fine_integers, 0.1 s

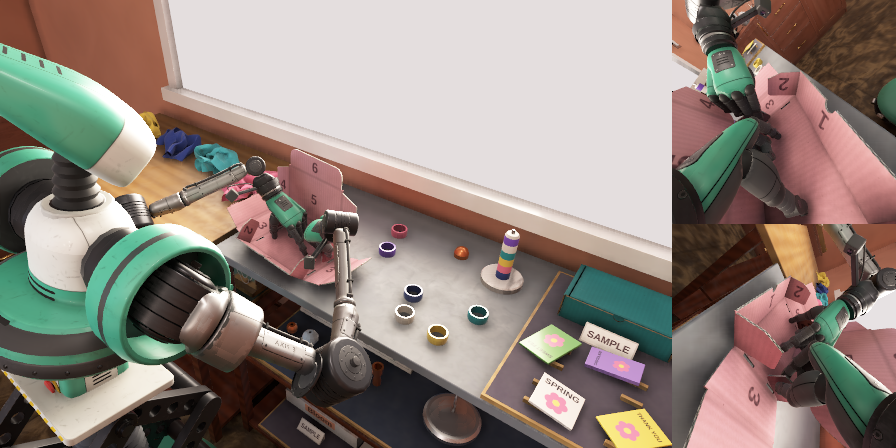R 557 -85 835, 47 0 -88, 3 100 1, 0, tips 16 44 124, 16 55 126, 7 45 63, -11 43 56, -22 42 51. L 544 34 814, 9 -1 -100, 4 100 -1, 69, tips 14 12 122, 13 -100 125, 7 -44 74, -10 -41 66, -22 -39 59. Base. Camera -201 -716 1590, 65 52 -56, 63 -78 0
55673,-8544,83475,462,26495,55,0,1561,4401,12365,1608,5543,12556,652,4542,6284,-1055,4334,5558,-2203,4191,5051,54431,3353,81369,674,30528,-195,6902,1435,1201,12206,1250,-10030,12450,652,-4373,7373,-986,-4060,6632,-2175,-3930,5916,0,0,0

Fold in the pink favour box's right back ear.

56175,-8767,81904,450,26637,-47,0,1963,6928,11095,2138,2772,11166,648,4495,6290,-1032,4281,5560,-2156,4189,5042,54594,3524,79771,631,30678,-232,5402,1615,682,12298,1413,-9132,12648,653,-4409,7345,-987,-4064,6645,-2158,-3929,5918,26,-7,-1
